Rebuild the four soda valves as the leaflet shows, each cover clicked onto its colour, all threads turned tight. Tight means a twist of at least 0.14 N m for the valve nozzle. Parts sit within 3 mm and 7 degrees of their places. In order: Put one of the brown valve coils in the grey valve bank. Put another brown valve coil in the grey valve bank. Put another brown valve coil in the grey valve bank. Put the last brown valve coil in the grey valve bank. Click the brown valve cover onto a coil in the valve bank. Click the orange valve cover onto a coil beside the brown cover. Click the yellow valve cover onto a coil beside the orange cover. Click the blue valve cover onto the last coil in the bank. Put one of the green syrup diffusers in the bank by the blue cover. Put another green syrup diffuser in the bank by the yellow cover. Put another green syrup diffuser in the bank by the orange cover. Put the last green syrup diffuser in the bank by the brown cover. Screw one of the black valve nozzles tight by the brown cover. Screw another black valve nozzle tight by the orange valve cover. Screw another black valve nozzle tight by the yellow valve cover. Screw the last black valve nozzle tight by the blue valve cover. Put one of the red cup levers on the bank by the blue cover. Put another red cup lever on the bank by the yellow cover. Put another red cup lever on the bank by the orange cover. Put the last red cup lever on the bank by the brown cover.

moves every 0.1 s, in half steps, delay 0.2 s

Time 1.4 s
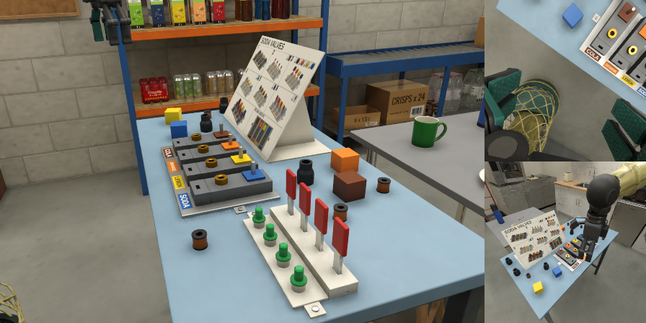C526 R421530488499600501558501419112e398441374

hold
B503500497
B512500491
B525500482
B536499473
R506504502 B546499466
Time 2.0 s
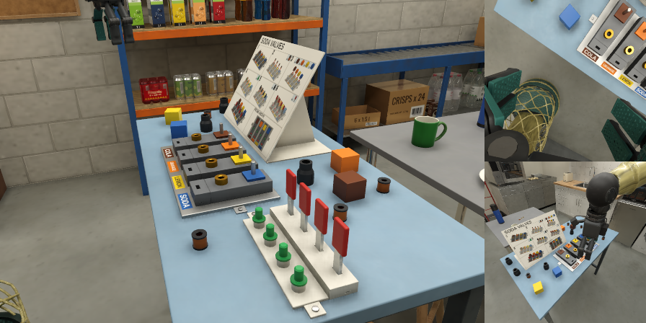C526 R424529487500600501557501418112e399441374

B554498461
R500500500 B559498456
B563497455
B564497454
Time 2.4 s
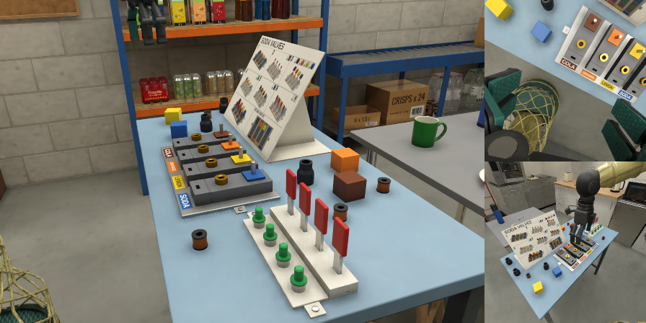C526 R451530479500600501546501411112e412441370

B562497456
B558498460
B551498464
B542499469
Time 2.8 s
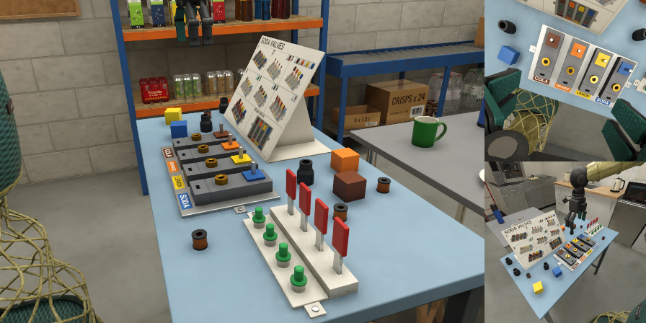C526 R476530468499600501535501406112e422441365

B531499478
B519499486
R496496504 B508500495
hold
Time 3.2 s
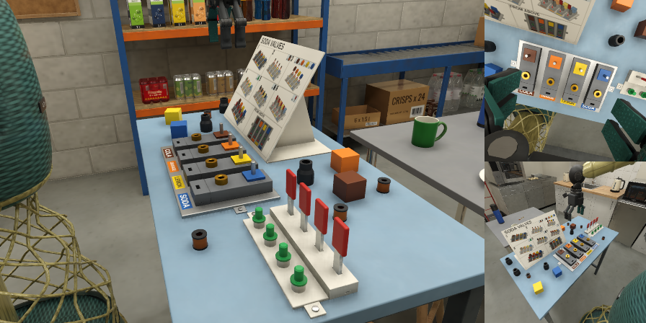C526 R493530460499600501527501404112e431441361

R496498502
hold
hold
hold
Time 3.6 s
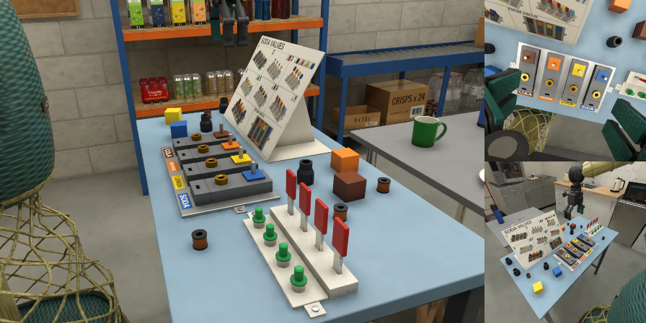C526 R493530460500600501527501404112e433441361

hold
R494498480500500500496
R492500456500500500489
R488516433
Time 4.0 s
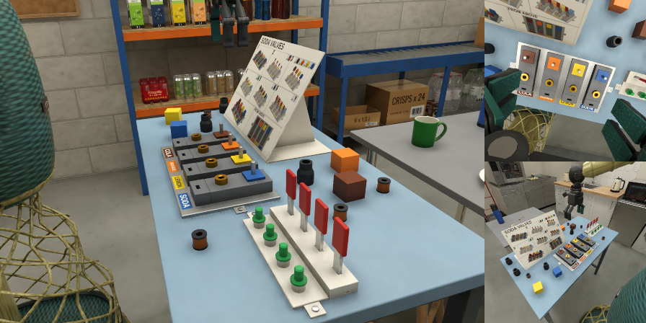C526 R493530458500600501527501404110e431441360

R485534419500498500491e478532426
R483546413e477540420
R483552411498500500489e474542424
R483554413498500500500e474544426
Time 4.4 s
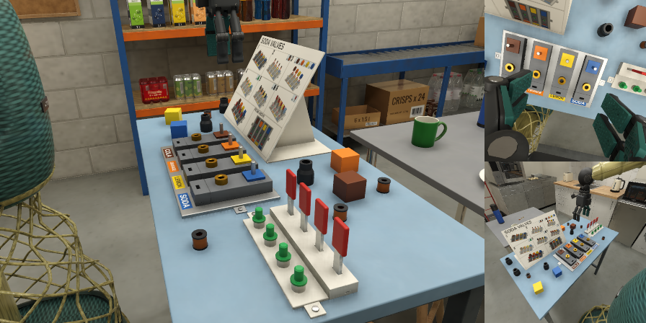C526 R490536441500600501527501404092e426447344

R483552417498498500489e474548428
R485554417
R485558417498500500489
R483558417e468560430
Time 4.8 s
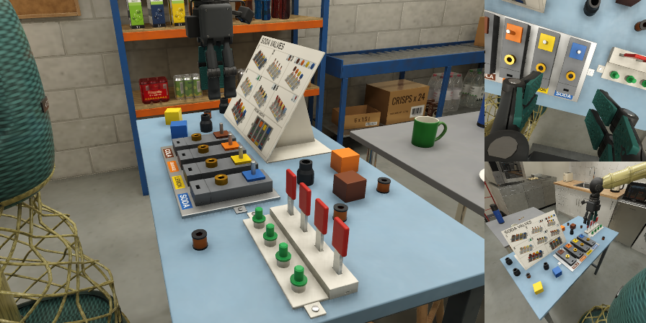C526 R487549422500600501528501404070e420458328

R483558419498498500494
R485560419
R488558423e463570435
R489548439498500498500
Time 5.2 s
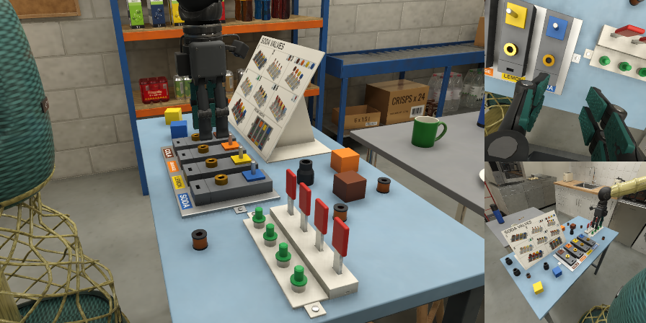C526 R483560407500600501529501404054e415468316

R490536455
R493530464e482544471
R493530464e485582459
R493532462e486622449
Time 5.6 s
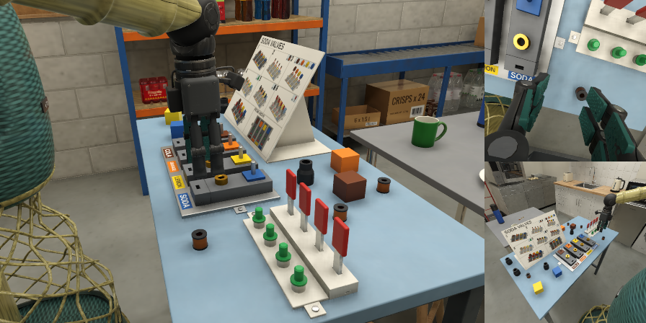C526 R481572393500600501530501404054e407485302

R495536460e486644451
R495538462e483648459
R493536468e482638471
R494536476498498500500e484614481
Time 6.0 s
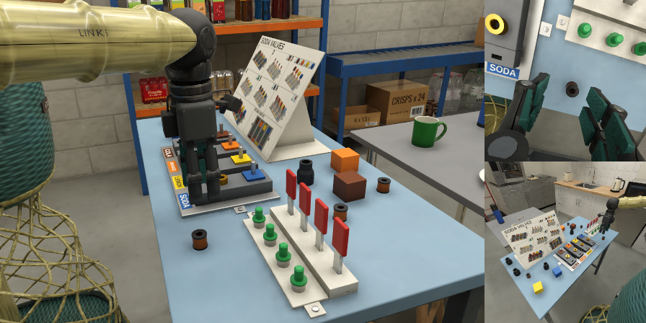C526 R480580385500600501530501405054e404516292

R497528484
R497516492
hold
R500498500
